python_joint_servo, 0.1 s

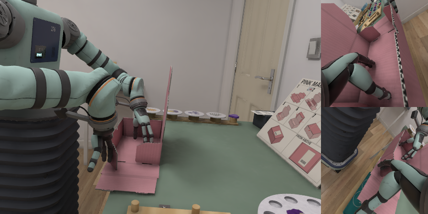R joints 25 71 -34 121 105 -81 -19, 346 -271 841, -1 -26 -97, 6 96 -26, 81, tips 13 -25 95, 18 102 96, 4 103 97. L joints 49 34 -61 107 59 -67 39, 426 -5 814, 2 -1 -100, -56 83 -2, 78, tips 13 5 104, 17 -85 106, 4 -85 105. Torso joints 250. Base. Camera 480 -812 1117, 1 98 -21, 100 1 8
right.servo_j([0.431, 1.245, -0.594, 2.119, 1.830, -1.421, -0.335])
right.gripper.move(0.081)
right.move_thumb(0.013, -0.025, 0.095)
right.move_index(0.018, 0.102, 0.096)
right.move_middle(0.004, 0.103, 0.097)
left.servo_j([0.863, 0.596, -1.069, 1.860, 1.021, -1.167, 0.677])
left.gripper.move(0.078)
left.move_thumb(0.013, 0.005, 0.104)
left.move_index(0.017, -0.085, 0.106)
left.move_middle(0.004, -0.085, 0.105)
torso.move(0.250)
base.move(0.000, 0.000, 0.000)

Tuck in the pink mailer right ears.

right.servo_j([0.551, 1.154, -0.653, 2.024, 1.835, -1.477, -0.300])
right.move_thumb(0.013, -0.024, 0.095)
right.move_middle(0.003, 0.103, 0.097)
left.servo_j([0.863, 0.589, -1.080, 1.837, 1.031, -1.166, 0.668])
left.gripper.move(0.073)
left.move_thumb(0.015, 0.003, 0.105)
left.move_index(0.018, -0.086, 0.105)
left.move_middle(0.003, -0.084, 0.107)
